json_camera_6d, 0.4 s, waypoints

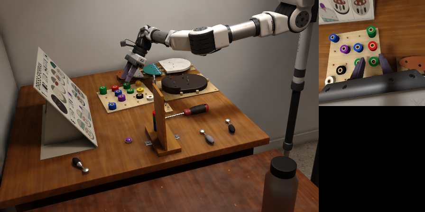R -154 -130 1522, -47 87 14, -48 -39 79, 40. Base. Camera 659, -7 -88 -48
{"arm": {"position": [-0.154, -0.130, 1.522], "rotation": [-0.740, -0.308, -0.597, -0.477, -0.386, 0.790], "gripper": 0.040}, "base": [0.000, 0.000, 0.000]}

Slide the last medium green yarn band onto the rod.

{"arm": {"position": [-0.152, -0.105, 1.536], "rotation": [-0.739, -0.316, -0.595, -0.471, -0.389, 0.792], "gripper": 0.036}, "base": [0.000, 0.000, 0.000]}
